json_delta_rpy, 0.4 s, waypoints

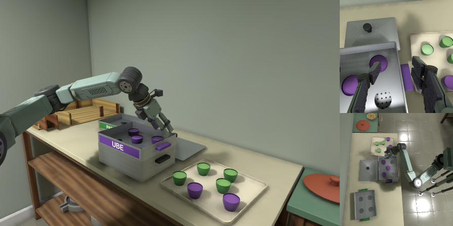R 791 -34 185, 58 3 -81, 5 -100 0, 64. Base. Camera 265 -701 485, 63 73 -27, 76 -64 2

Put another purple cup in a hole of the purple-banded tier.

{"arm": {"position": {"x": 10.9, "y": -153.7, "z": -17.6}, "rotation": {"roll": -0.1, "pitch": 2.0, "yaw": -6.8}}, "base": {"forward": 0.0, "left": -0.2, "turn_left": 0.0}}
